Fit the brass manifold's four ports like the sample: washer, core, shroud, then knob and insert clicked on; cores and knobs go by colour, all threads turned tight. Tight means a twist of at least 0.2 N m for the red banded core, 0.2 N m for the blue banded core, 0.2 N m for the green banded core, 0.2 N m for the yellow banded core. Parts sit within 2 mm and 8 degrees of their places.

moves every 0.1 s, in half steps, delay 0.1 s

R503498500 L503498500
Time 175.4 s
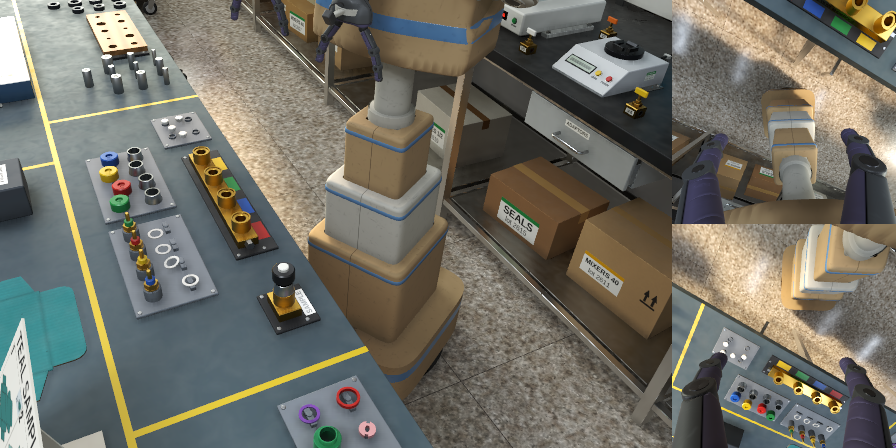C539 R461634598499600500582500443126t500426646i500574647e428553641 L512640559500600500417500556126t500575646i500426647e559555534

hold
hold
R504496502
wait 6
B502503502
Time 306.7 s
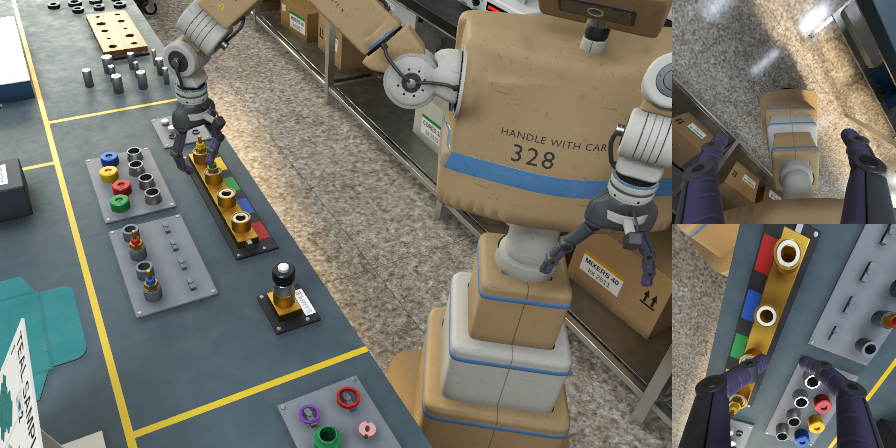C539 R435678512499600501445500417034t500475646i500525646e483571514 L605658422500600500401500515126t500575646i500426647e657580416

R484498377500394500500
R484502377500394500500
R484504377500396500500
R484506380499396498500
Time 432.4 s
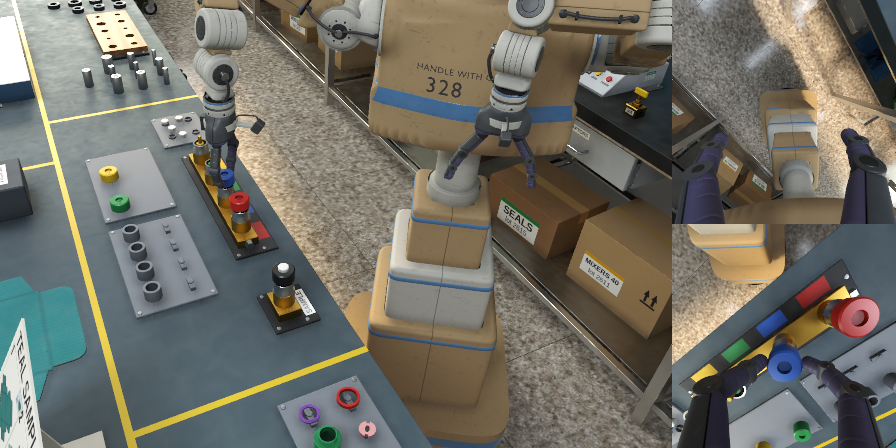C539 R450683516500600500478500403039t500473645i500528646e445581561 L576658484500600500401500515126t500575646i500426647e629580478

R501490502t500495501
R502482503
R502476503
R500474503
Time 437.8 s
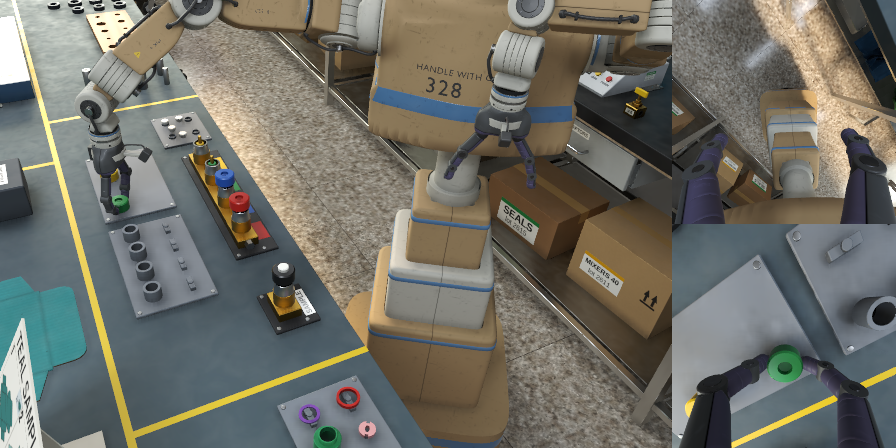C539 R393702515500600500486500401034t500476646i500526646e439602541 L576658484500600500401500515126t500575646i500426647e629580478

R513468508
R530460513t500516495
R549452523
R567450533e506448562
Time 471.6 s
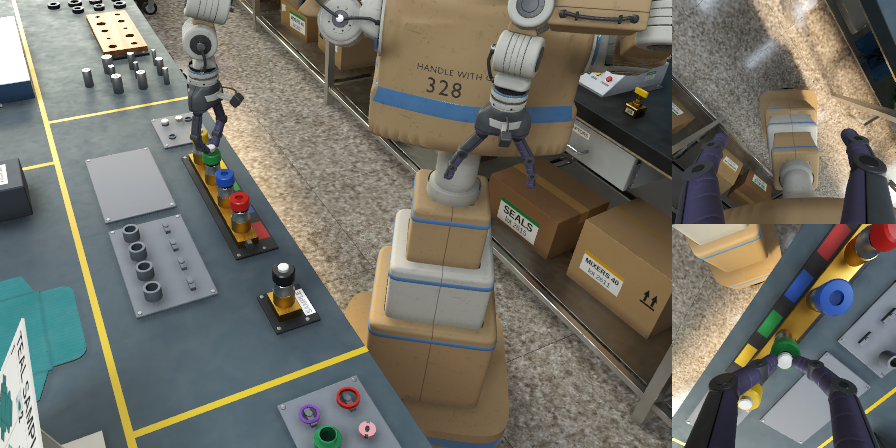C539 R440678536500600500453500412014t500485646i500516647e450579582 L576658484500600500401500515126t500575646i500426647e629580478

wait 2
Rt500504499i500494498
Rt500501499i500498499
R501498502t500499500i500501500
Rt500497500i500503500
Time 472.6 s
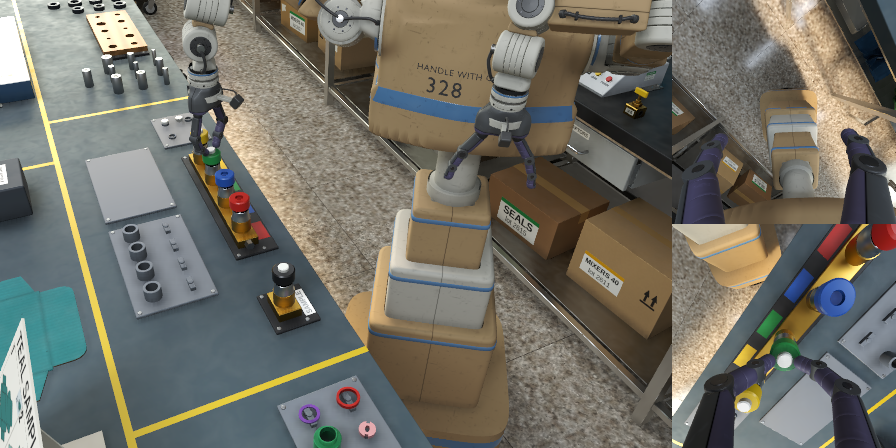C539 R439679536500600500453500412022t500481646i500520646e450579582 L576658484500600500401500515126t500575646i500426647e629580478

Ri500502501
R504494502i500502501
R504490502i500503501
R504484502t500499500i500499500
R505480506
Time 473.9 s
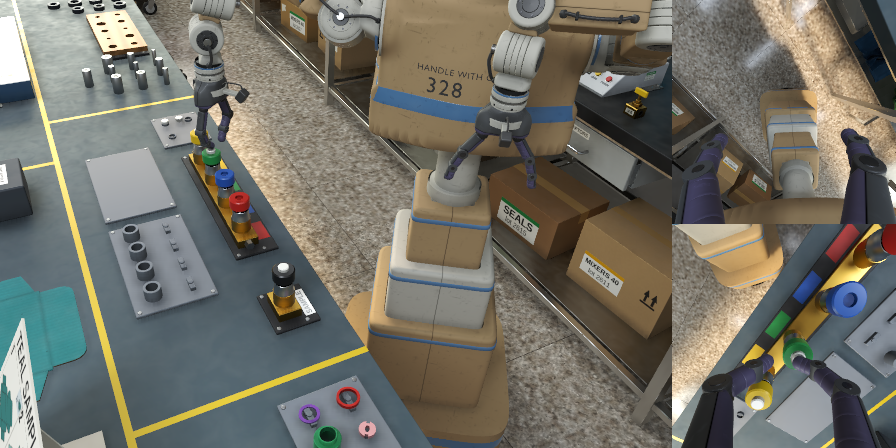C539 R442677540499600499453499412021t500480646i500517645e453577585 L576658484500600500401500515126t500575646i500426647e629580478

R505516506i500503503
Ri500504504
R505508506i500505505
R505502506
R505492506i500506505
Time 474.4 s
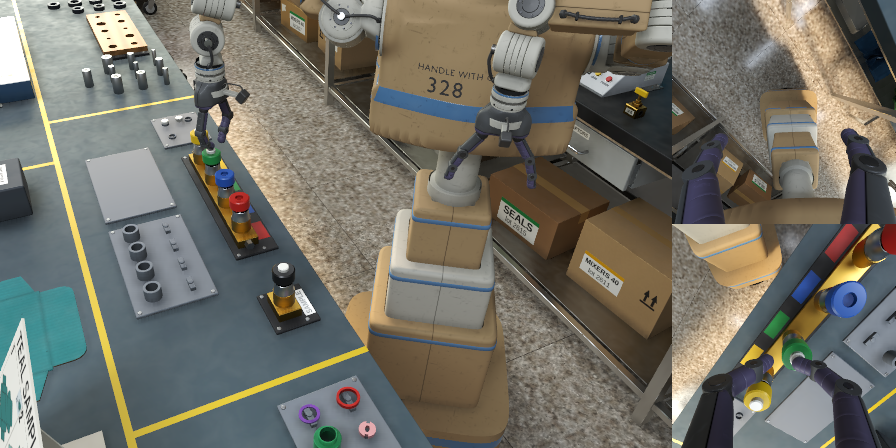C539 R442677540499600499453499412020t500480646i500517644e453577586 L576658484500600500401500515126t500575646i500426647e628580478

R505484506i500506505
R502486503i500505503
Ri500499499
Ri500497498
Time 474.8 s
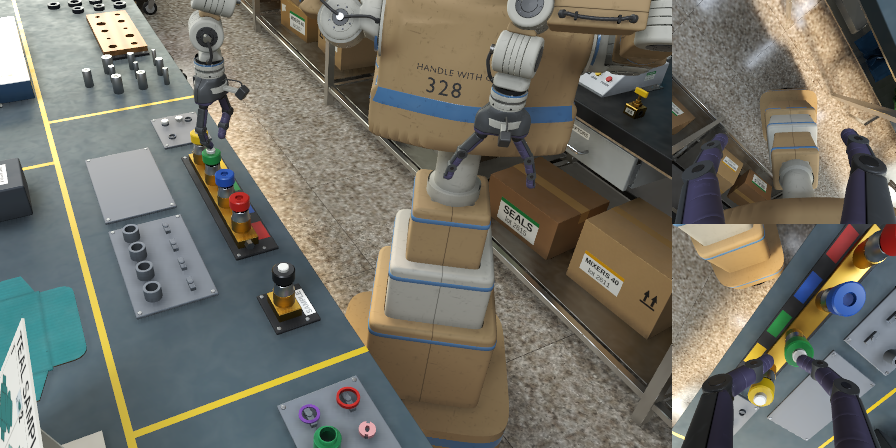C539 R442675540500600500453500412027t500480646i500523649e454576586 L576658484500600500401500515126t500575646i500426647e629580478

Ri500497498
R501496504t500497500i500501499
R492494516i500502499
R483490530t500498500
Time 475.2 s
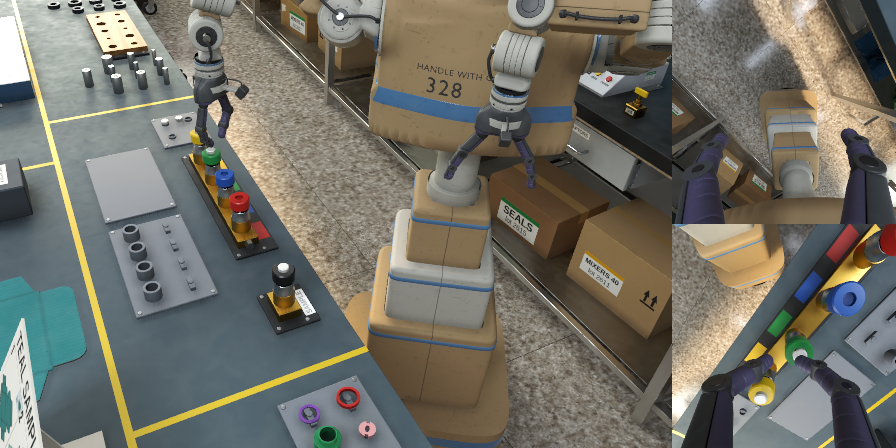C539 R441675542500600500453500412026t500478646i500521647e454576587 L576658484500600500401500515126t500575646i500426647e629580478

R470486547
R459484563
R447484579
R437486594
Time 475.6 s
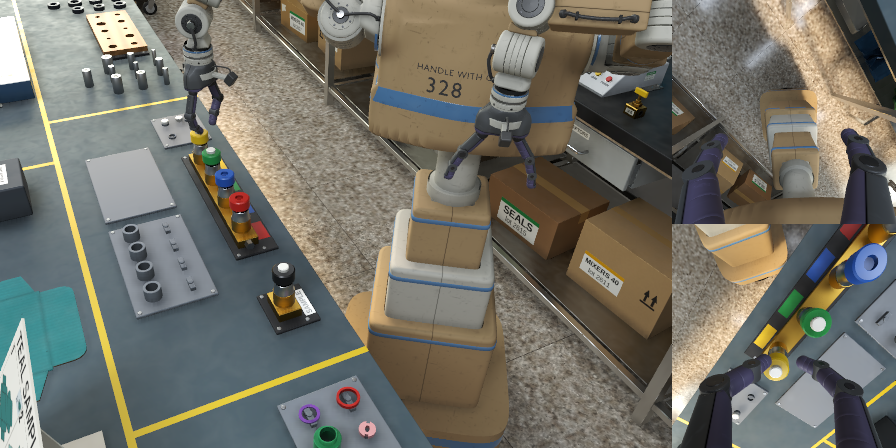C539 R432673555500600500453500412028t500477646i500522647e460574594 L576658484500600500401500515126t500575646i500426647e629580478

R434490596
R434492596
R434498599
R434506596
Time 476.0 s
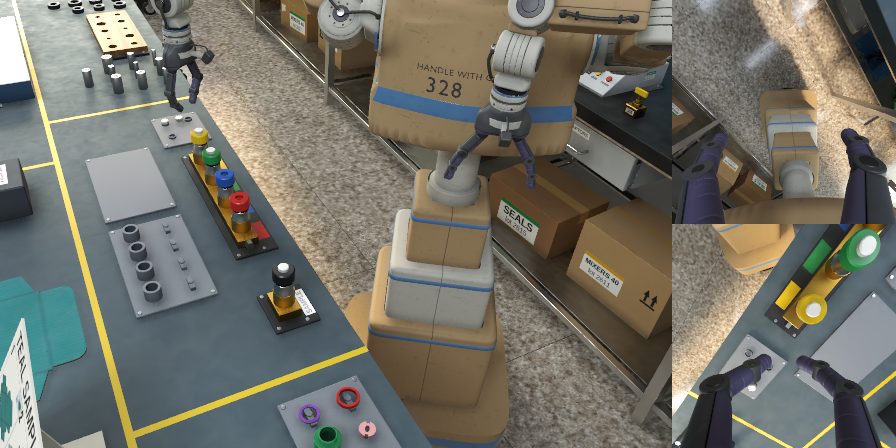C539 R417672576501600499453500412028t500477646i500522647e462575597 L576658484500600500401500515126t500575646i500426647e629580478

R436516595
R436530595
R441548586
R452562573
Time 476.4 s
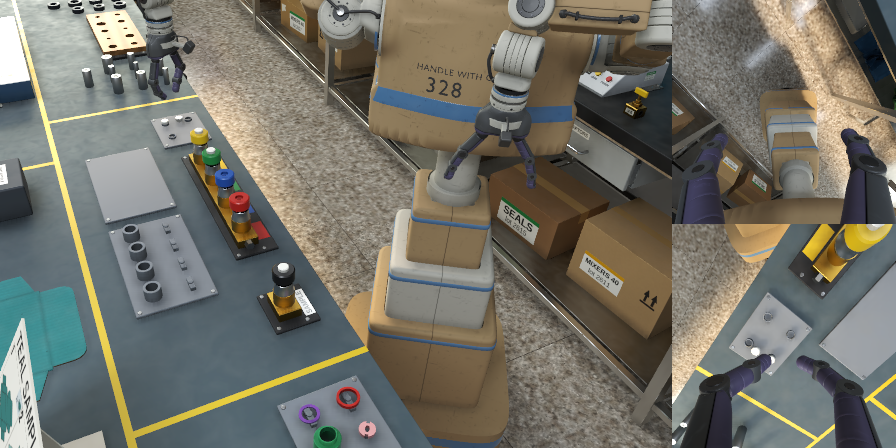C539 R403679596501600499453500412028t500477646i500522647e455583596 L576658484500600500401500515126t500575646i500426647e629580478

R467568549
R481564529
R492554513
R498538504
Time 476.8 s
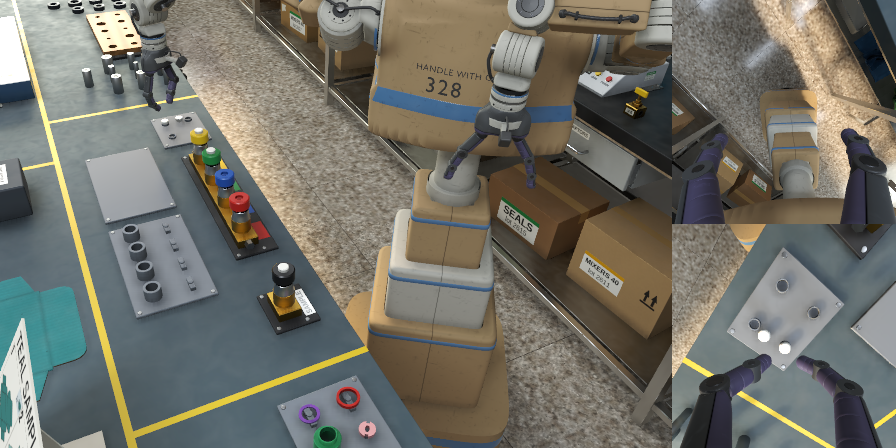C539 R398693604501600500453500412028t500477646i500522647e449595596 L576658484500600500401500515126t500575646i500426647e629580478

R501524502
R503512500
hold
hold
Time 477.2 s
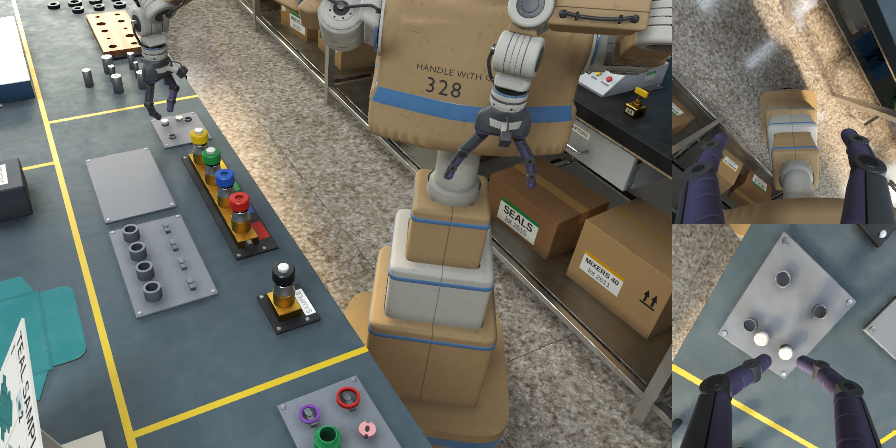C539 R397697604500600500453500412028t500477646i500522647e448597596 L576658484500600500401500515126t500575646i500426647e629580478

hold
R503496500500476500500
R503496500500450500500
R503494500500430500500
R503494500498414501500
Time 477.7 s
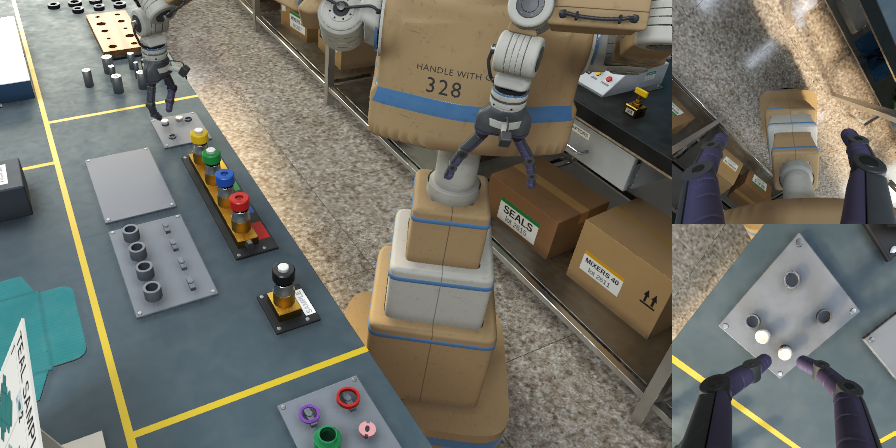C539 R397697604500600500477500403028t500477646i500522647e448596594 L576658484500600500401500515126t500575646i500426647e629580478

R502492499498410501500
R502492499500408500500
R503494500500406500500
R503494500500410500500
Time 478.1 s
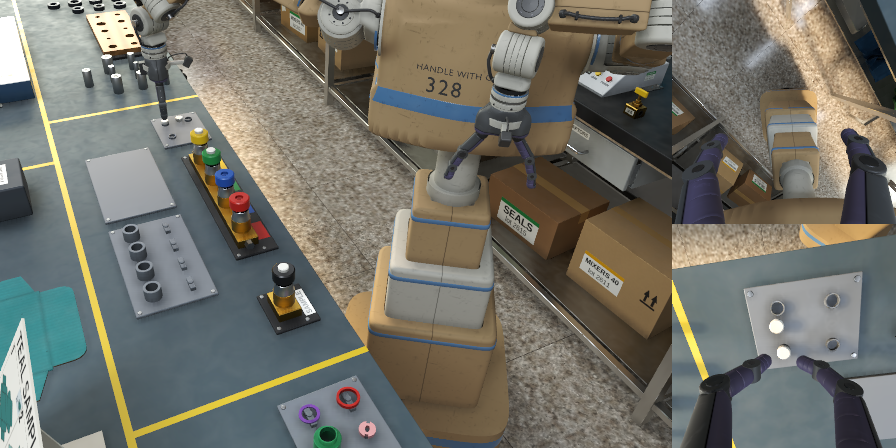C539 R397696604500600500536500407028t500477646i500522647e447593592 L576658484500600500401500515126t500575646i500426647e629580478

R503494500501424502500
R503496500500440503500
R503502500498468501500
R503506500
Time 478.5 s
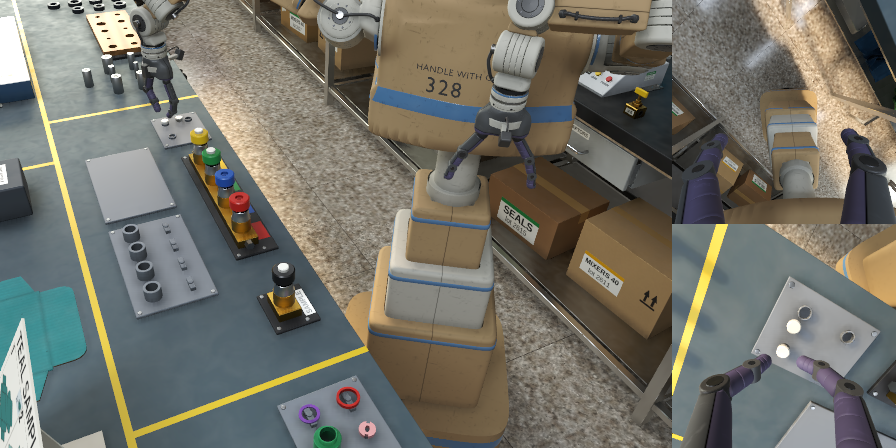C539 R397696604500600500583500444028t500477646i500522647e446592589 L576658484500600500401500515126t500575646i500426647e629580478

R503504500500498500500
R501500502
hold
R503498500
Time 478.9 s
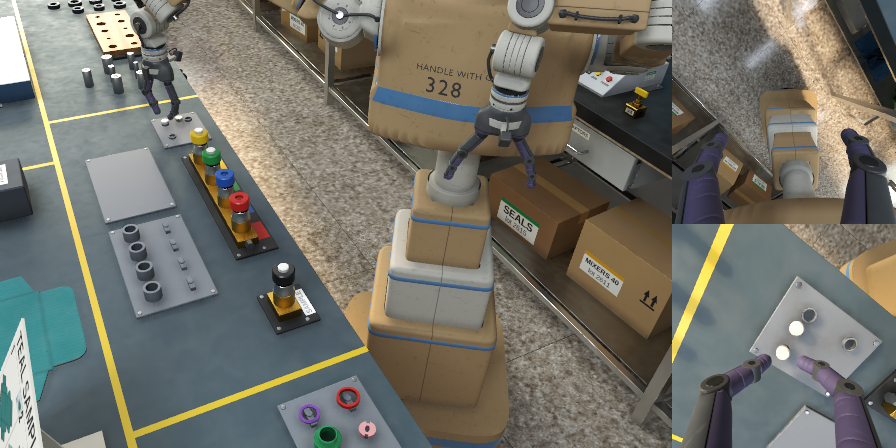C539 R397697604500600500584500447028t500477646i500522647e446592588 L576658484500600500401500515126t500575646i500426647e629580478

hold
hold
R502510503
R502522503
R502520503
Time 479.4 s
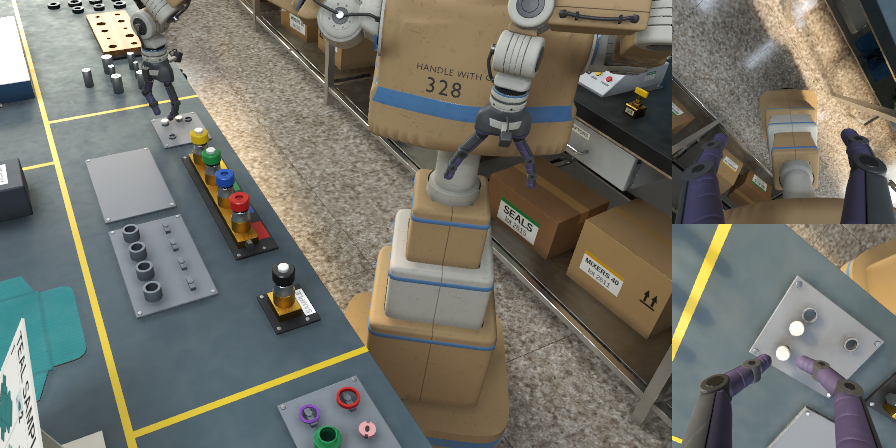C539 R397699604500600500584500446028t500477646i500522647e445595589 L576658484500600500401500515126t500575646i500426647e629580478

R504512502
hold
hold
hold
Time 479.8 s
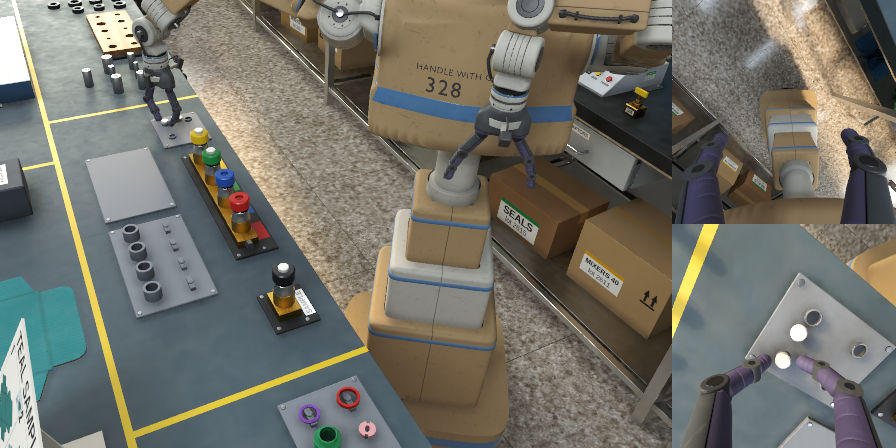C539 R398702604500600500584500446028t500477646i500522647e445596589 L576658484500600500401500515126t500575646i500426647e629580478

R501498502t500505500i500495500
hold
Rt500505500i500495500
Rt500505500i500495500
Rt500505500i500495500
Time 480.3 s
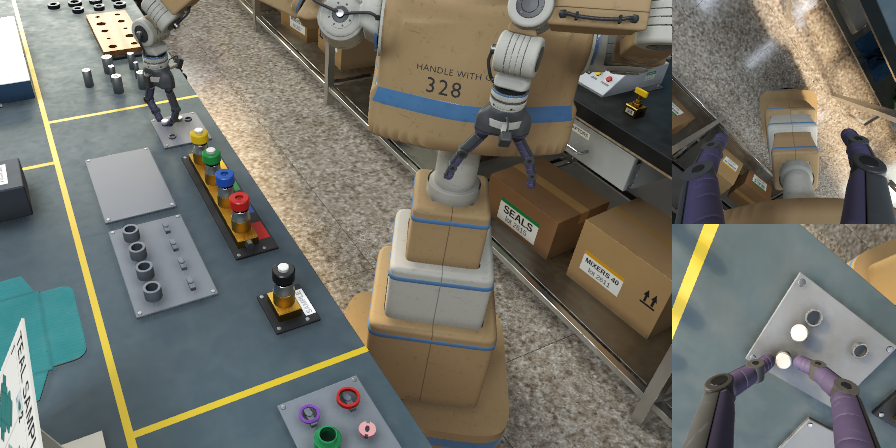C539 R397702604500600500584500446019t500482646i500518647e445596589 L576658484500600500401500515126t500575646i500426647e629580478

Rt500501500i500495500
Rt500503499i500496499
Rt500506497i500492496
R504492502
R503482500t500508498i500491497
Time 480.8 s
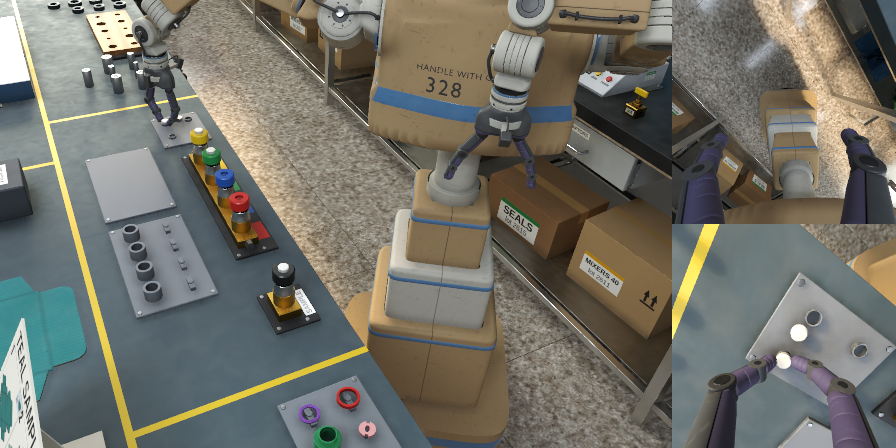C539 R397702604500600500584500446015t500484646i500515647e445596589 L576658484500600500401500515126t500575646i500426647e629580478

R503468498t500507498
R508452491
R518440477499500498500
R530434456
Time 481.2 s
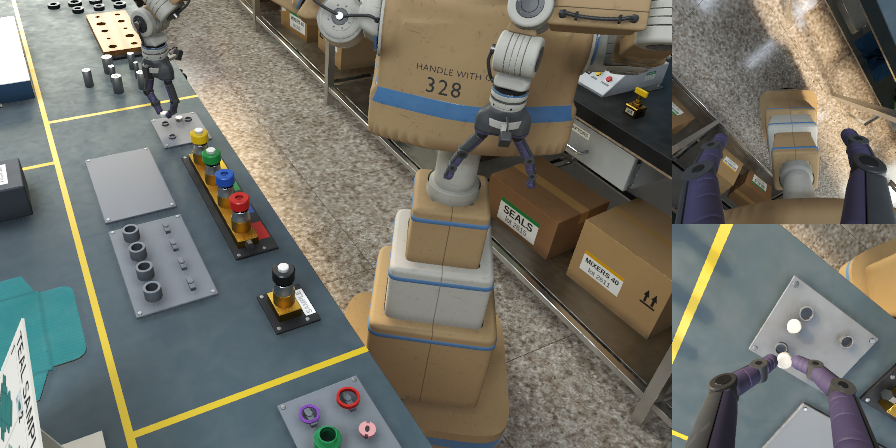C539 R399693601500600500584500446014t500485646i500516647e448587588 L576658484500600500401500515126t500575646i500426647e629580478

R543432433e529426471
R554436415
R562446402
R564456398
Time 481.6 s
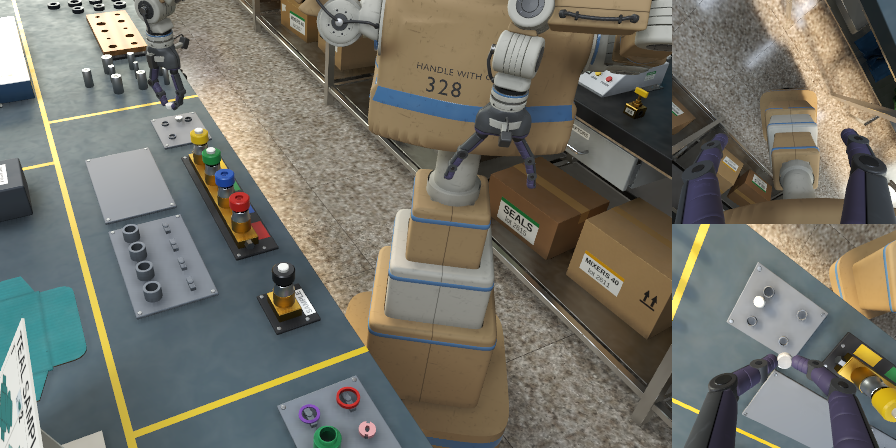C539 R408681586500600500584500446014t500485646i500516647e453574583 L576658484500600500401500515126t500575646i500426647e629580478

R566462397
R566468397
R567474396
R567480396e509490496
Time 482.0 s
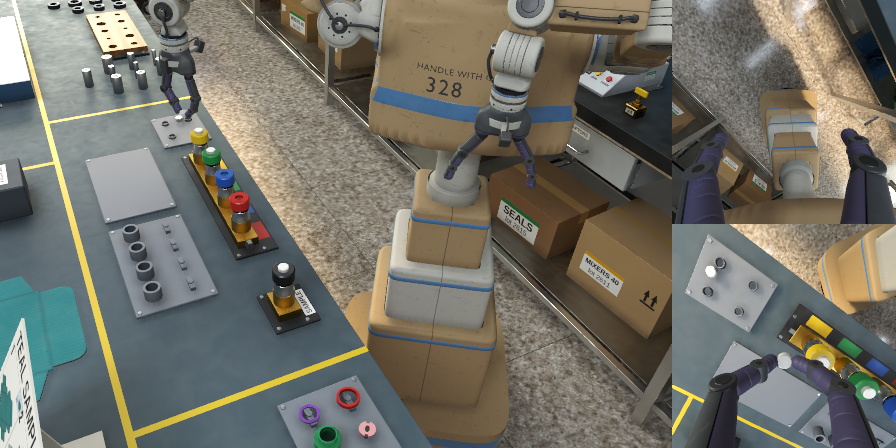C539 R423673560500600501584500446014t500485646i500516647e463561575 L576658484500600500401500515126t500575646i500426647e629580478

R566482394e491512519
R566486397e473530517
R566490397e456544500
R566494394e445548473
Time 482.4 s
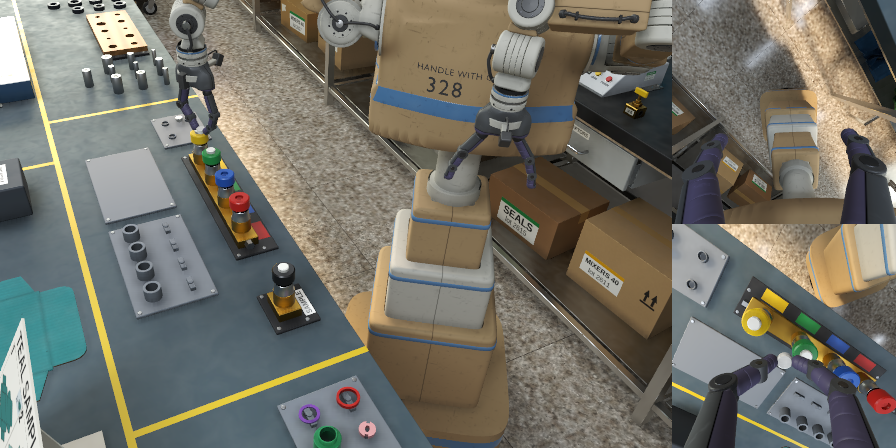C539 R437670537500600500584500446014t500485646i500516647e459566577 L576658484500600500401500515126t500575646i500426647e628580478

R562500402e455534446
R552506419
R542510439
R527514460
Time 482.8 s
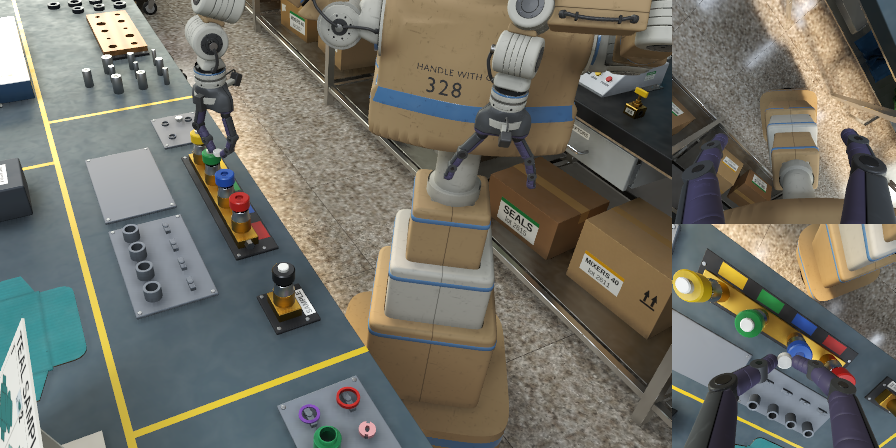C539 R447671520500600501584500446014t500485646i500516647e452570568 L576658484500600500401500515126t500575646i500426647e629580478

R513516480
R506514495
R503506500
R501502502
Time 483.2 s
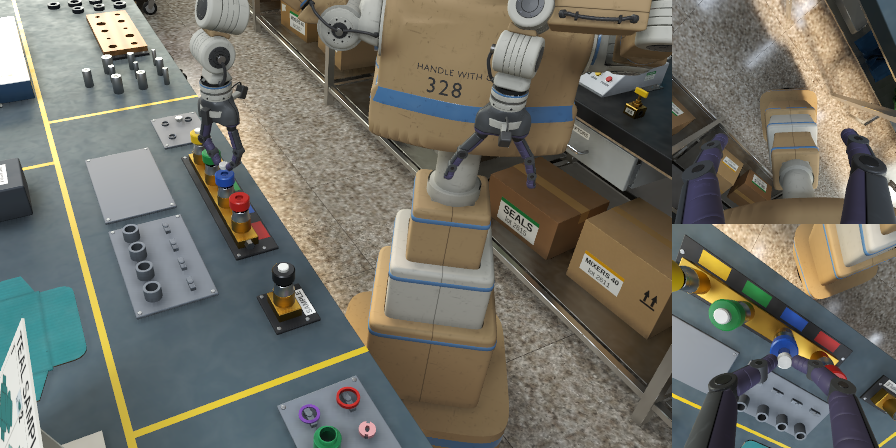C539 R449675516500600500584500446014t500485646i500516647e450573562 L576658484500600500401500515126t500575646i500426647e628580478

hold
hold
R504496502
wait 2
R502506503
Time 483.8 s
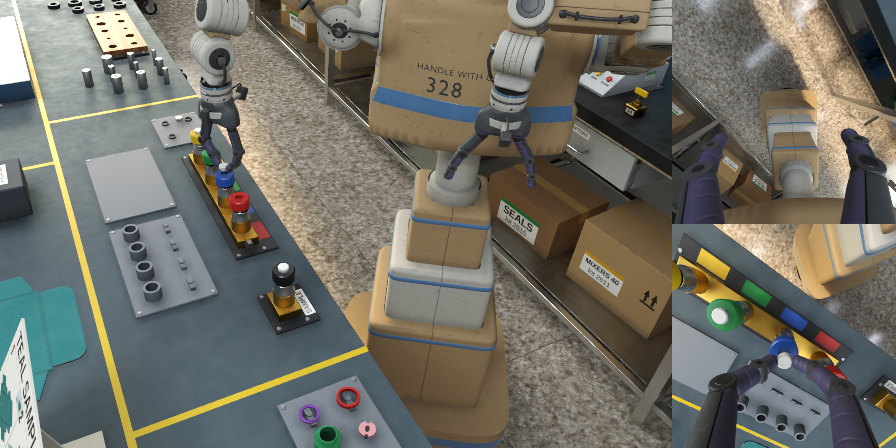C539 R449675516500600500584499446014t500485646i500516647e450573562 L576658484500600500401500515126t500575646i500426647e629580478

R504514505
R504512502
R503508500
hold
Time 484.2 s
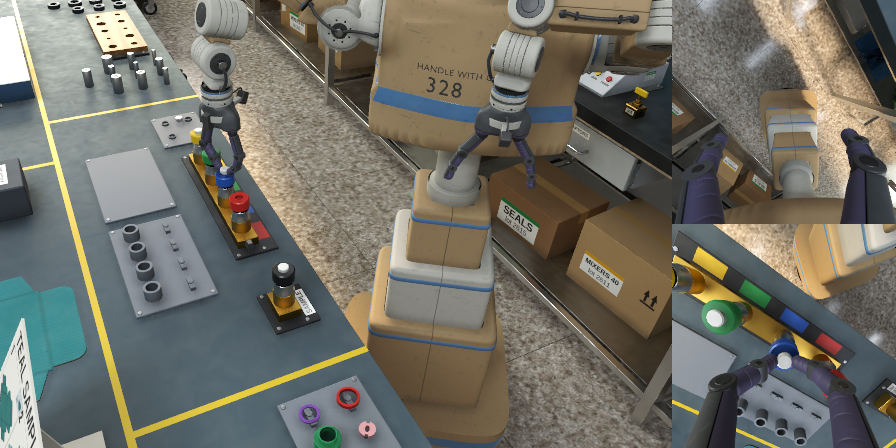C539 R449678516501600500584499446014t500485646i500516647e448575561 L576658484500600500401500515126t500575646i500426647e628580478

R502500503
hold
hold
R501498502
hold
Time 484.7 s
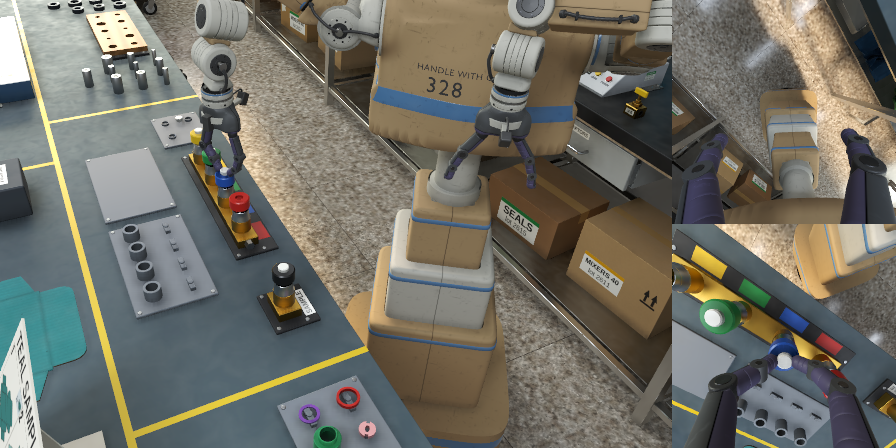C539 R449678516500600500584499446014t500485646i500516647e448575561 L576658484500600500401500515126t500575646i500426647e628580478

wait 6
Rt500504499i500493498
R502498503t500501500i500498500
Rt500499500i500501500
Rt500496500i500504500
Rt500496500i500504500
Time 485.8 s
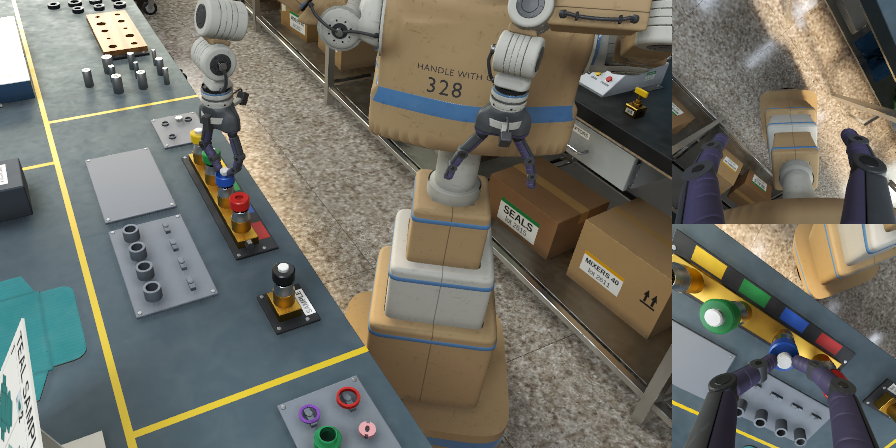C539 R449678516500600500584499446016t500484646i500517647e448575561 L576658484500600500401500515126t500575646i500426647e628580478

hold
Rt500497500i500503500
Ri500503500
Ri500503500
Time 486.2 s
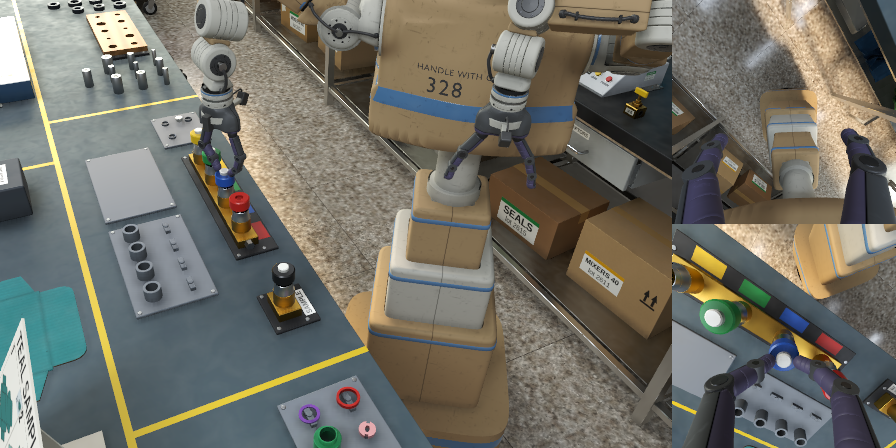C539 R449678516500600500584499446021t500481646i500519647e448575561 L576658484500600500401500515126t500575646i500426647e628580478

R504496502i500503501
R504492502i500503501
R500484503
R496478505i500499500
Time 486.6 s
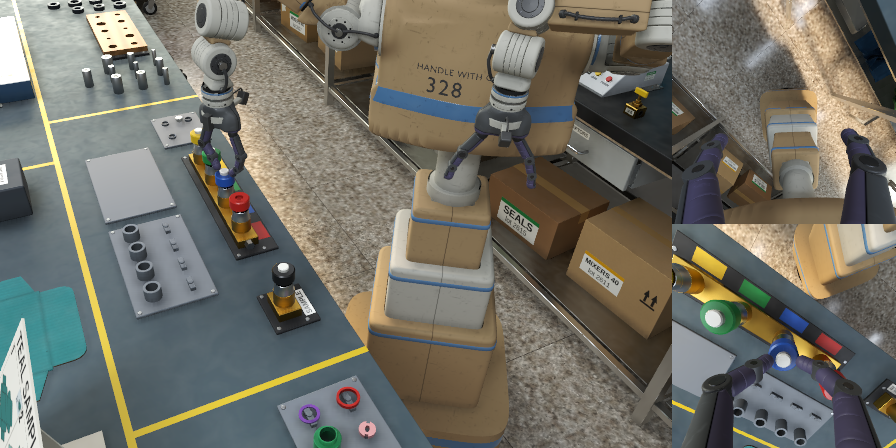C539 R449677516500600500584499446026t500480646i500522647e449574561 L576658484500600500401500515126t500575646i500426647e629580478

R485482513i500498500
R477492519
R483500515
R496506505
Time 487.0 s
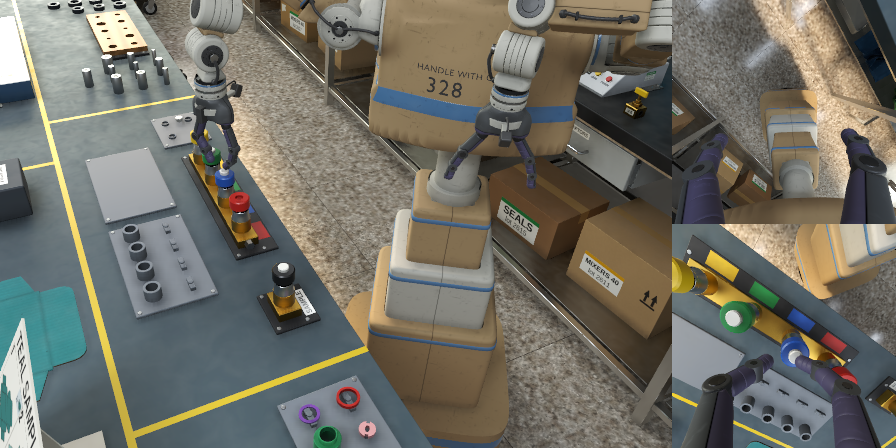C539 R445676519501600499584499446024t500480646i500520647e449574565 L576658484500600500401500515126t500575646i500426647e629580478

R503510500
R503512500
R502516503i500501500
R500518503i500502501
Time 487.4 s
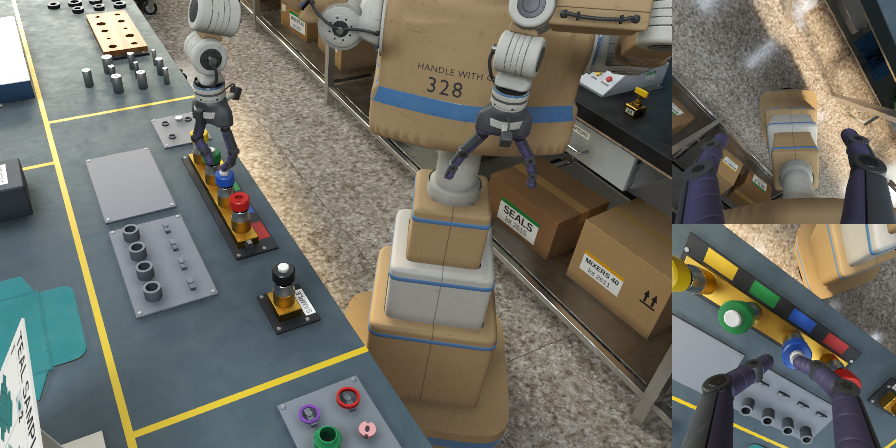C539 R446677518501600499584499446021t500480646i500518645e448575564 L576658484500600500401500515126t500575646i500426647e629580478

R498516504
Ri500504504
R496508505i500504505
R496500505i500505506
R499492506
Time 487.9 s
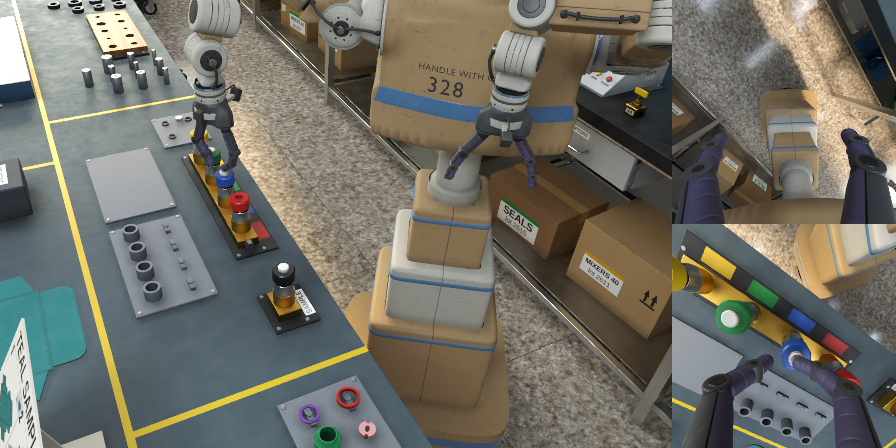C539 R446677518501600499584498446021t500480646i500518644e448575564 L576658484500600500401500515126t500575646i500426647e628580478

R501486504i500505504
R502488503
Ri500501500
R504494502i500498498
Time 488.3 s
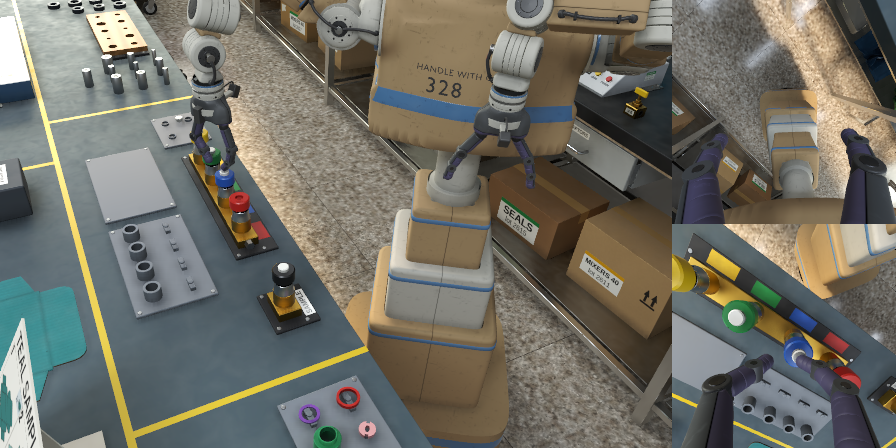C539 R445676518501600500584499446026t500480646i500522649e449574565 L576658484500600500401500515126t500575646i500426647e628580478

Ri500497498
R502496506501502502500t500498500i500500498
R495494521501504502500
R486490538500506500500t500498500
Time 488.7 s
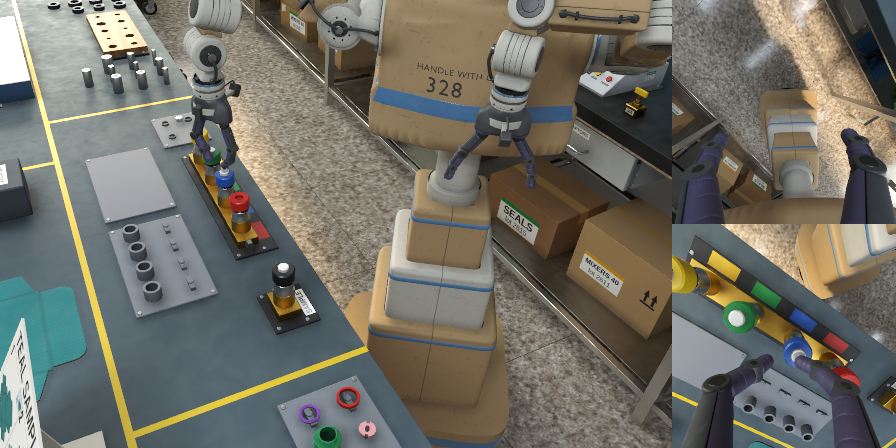C539 R445675519500600500584500445025t500479646i500520647e450573566 L576658484500600500401500515126t500575646i500426647e629580478

R476486558500506500500
R468486578500508500500i500501500
R460486597500510500500e532484566
R452486610500510500500e538482564
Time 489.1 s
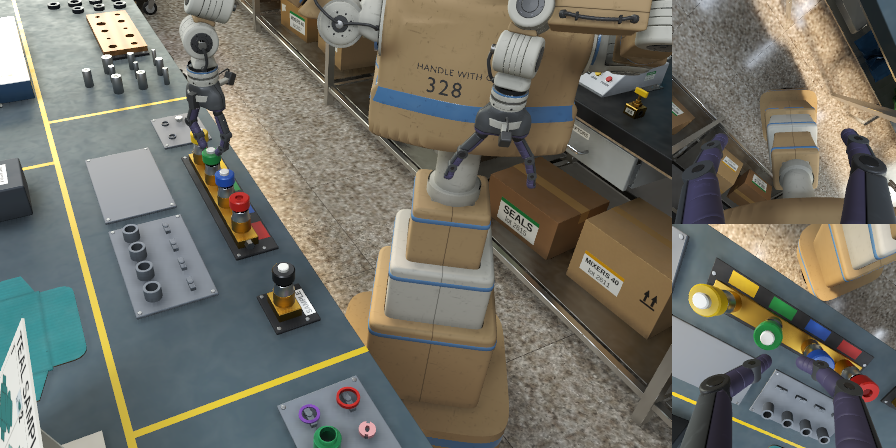C539 R440674531500600500581500442027t500478646i500522646e453572576 L576658484500600500401500515126t500575646i500426647e629580478

R450488617501510502500e534496567
R451492616501510502500e528512564
R451494616501510502500e522512551
R451498616503510500500
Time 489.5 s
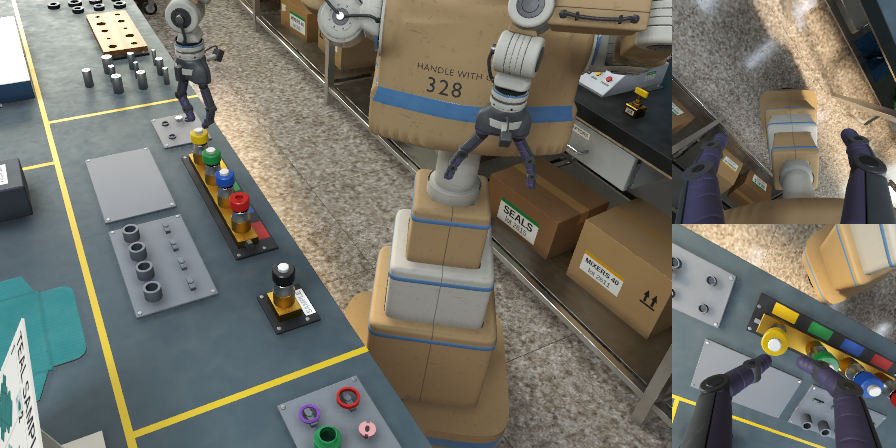C539 R429672555501600499576499436028t500478646i500522646e461571592 L576658484500600500401500515126t500575646i500426647e629580478

R450504617503510500500
R451510616501510502500
R451518616502510503500
R452528613502510503500
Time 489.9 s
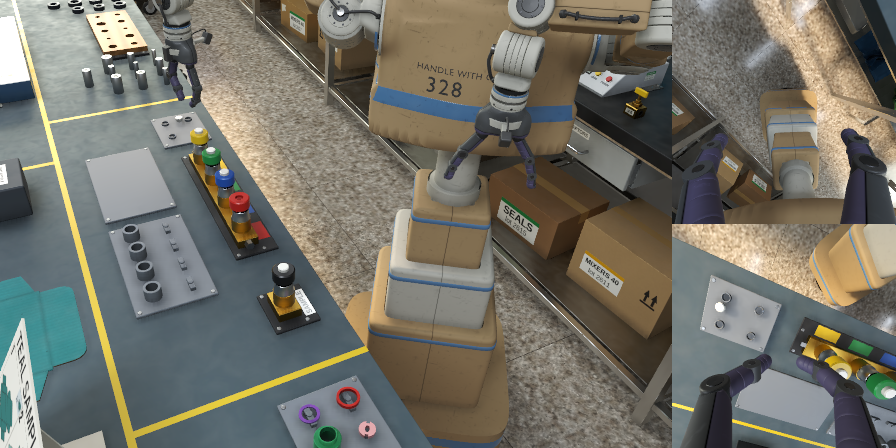C539 R417674584501600499571499429028t500478646i500522647e464575600 L576658484500600500401500515126t500575646i500426647e629580478

R456544605501510502500e467542502
R461558591503510500500
R472564566504510502500
R483562537502510503500
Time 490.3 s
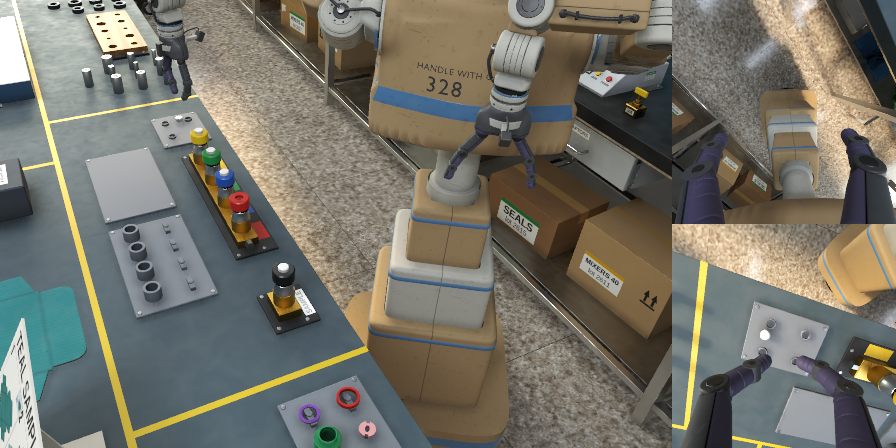C539 R408685606501600499565499424028t500478646i500522647e456586601 L576658484500600500401500515126t500575646i500426647e629580478

R493550518501508502500
R498536507501506502500
R500522503
R501512502
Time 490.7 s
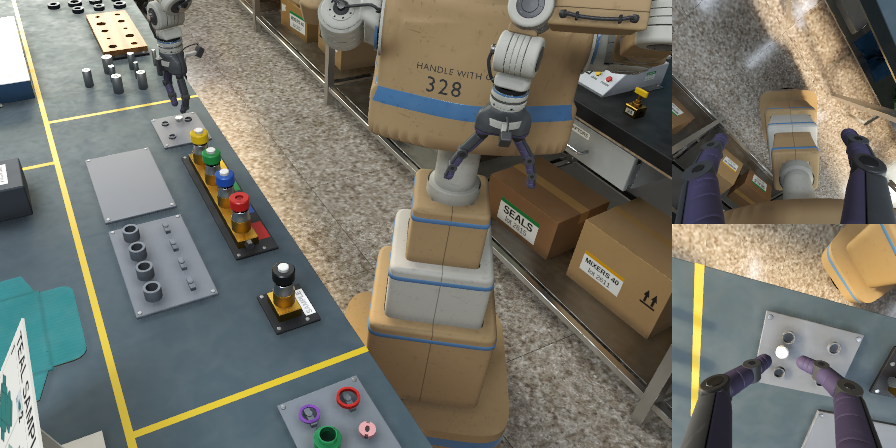C539 R406696609501600500561499421028t500478646i500522647e454593602 L576658484500600500401500515126t500575646i500426647e629580478

hold
hold
R502498499
R502510499
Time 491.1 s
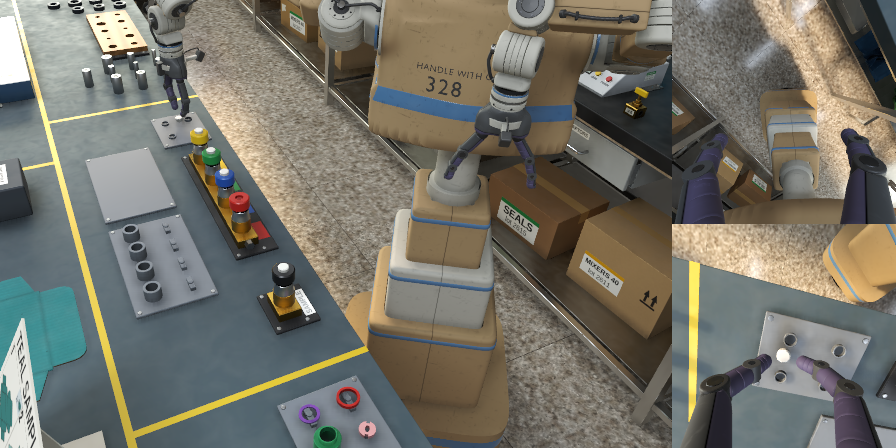C539 R406697609500600500561500421028t500478646i500522647e454593602 L576658484500600500401500515126t500575646i500426647e629580478

R500522500
R500522500
R502514499
R503504500
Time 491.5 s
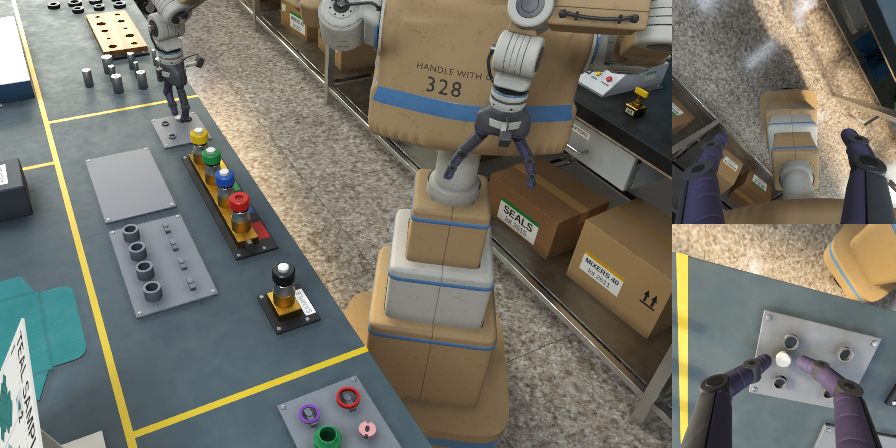C539 R405702609500600500561500421028t500478646i500522647e452597602 L576658484500600500401500515126t500575646i500426647e629580478

hold
hold
Rt500505500i500495500
hold
Rt500505500
